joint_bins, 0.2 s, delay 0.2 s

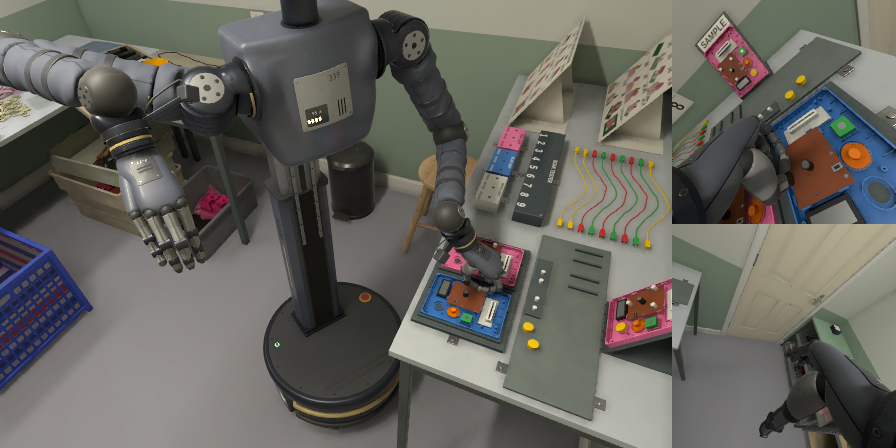R joints 53 124 -32 139 104 -58 31, 330 -370 1266, 0 0 -100, 100 0 0, 96, tips 15 -12 123, 21 106 124, 4 106 125, -13 107 122, -28 104 102. L joints 3 30 -40 108 -11 -81 78, 429 217 820, 0 -1 -100, -85 -53 0, 0, tips 18 -35 106, 19 -55 108, 7 -45 62, -10 -42 56, -22 -41 51. Torso joints 826. Base. Camera 900 -399 1740, -65 33 -68, 51 86 -7

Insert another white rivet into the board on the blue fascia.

128 128 128 128 128 128 128 255 128 128 128 128 128 128 128 128 128 128 128 128 128 128 128 128 128 128 128 128 128 128 15 128 131 128 128 126 128 128 128 128 128 128 128 128 128 128 128 128 128 128
